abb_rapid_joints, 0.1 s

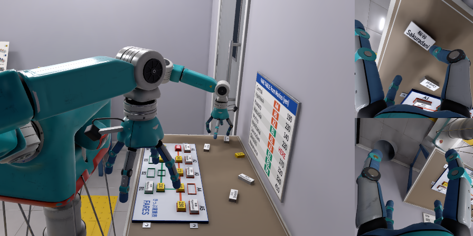R joints 123 92 -94 119 -59 95 154, 368 -330 1118, 0 0 -100, 22 98 0, 126, tips 0 -73 123, 72 0 123, 0 72 123, -72 0 123. L joints 78 69 -89 60 -75 75 -6, 559 512 870, 0 -1 -100, 98 -19 0, 74, tips 0 43 123, 93 0 111, 0 -43 124, -96 0 109. Torso joints 408. Base. Camera 480 -838 1435, -8 93 -35, 99 10 3
T_ROB_R: MoveAbsJ [123.1,91.7,-93.6,119.2,-58.8,94.8,153.5], vmax, fine, tool0;
T_ROB_R: g_MoveTo 126.1;
T_ROB_R: Set_thumb [0.0,-72.6,123.2];
T_ROB_R: Set_index [72.4,0.0,123.3];
T_ROB_R: Set_middle [0.0,72.4,123.3];
T_ROB_R: Set_ring [-72.4,0.0,123.3];
T_ROB_L: MoveAbsJ [78.1,69.1,-88.7,60.0,-74.7,74.7,-6.5], vmax, fine, tool0;
T_ROB_L: g_MoveTo 73.5;
T_ROB_L: Set_thumb [0.0,43.5,123.3];
T_ROB_L: Set_index [93.3,0.0,111.2];
T_ROB_L: Set_middle [0.0,-43.5,123.5];
T_ROB_L: Set_ring [-95.9,0.0,108.7];
Set_torso [407.7];
Set_base [0.0,0.0,0.0];

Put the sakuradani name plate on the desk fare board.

T_ROB_R: MoveAbsJ [123.2,91.7,-93.6,119.2,-58.8,94.9,153.5], vmax, fine, tool0;
T_ROB_R: Set_index [72.3,0.0,123.3];
T_ROB_L: MoveAbsJ [77.9,63.5,-88.4,47.9,-73.8,76.0,-6.5], vmax, fine, tool0;
T_ROB_L: g_MoveTo 74.1;
T_ROB_L: Set_thumb [0.0,43.7,123.3];
T_ROB_L: Set_index [95.9,0.0,108.6];
T_ROB_L: Set_middle [0.0,-43.8,123.6];
T_ROB_L: Set_ring [-95.6,0.0,109.4];
Set_base [-0.1,0.0,0.0];
